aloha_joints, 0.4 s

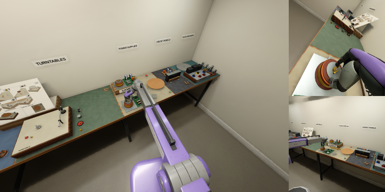R joints -7 83 230 37 -82 -89, 730 203 71, -1 0 -100, -3 100 0, 22, tips 15 19 122, 16 76 123, 6 36 87, -9 31 78, -19 32 70. Torso joints 674. Base. Camera 36 158 836, 69 -12 -72, -17 -99 0
[-0.129, 1.454, 0.230, 0.653, -1.424, -1.558, 0.23, 0.015, 0.019, 0.122, 0.016, 0.076, 0.123, 0.006, 0.036, 0.087, -0.009, 0.031, 0.078, -0.019, 0.032, 0.070, 0.674, 0.000, 0.000, 0.000]

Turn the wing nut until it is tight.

[-0.133, 1.454, 0.234, 0.653, -1.416, -1.551, 0.10, 0.015, 0.028, 0.122, 0.015, 0.069, 0.123, 0.006, 0.036, 0.087, -0.009, 0.031, 0.078, -0.018, 0.032, 0.071, 0.674, 0.000, 0.000, 0.000]
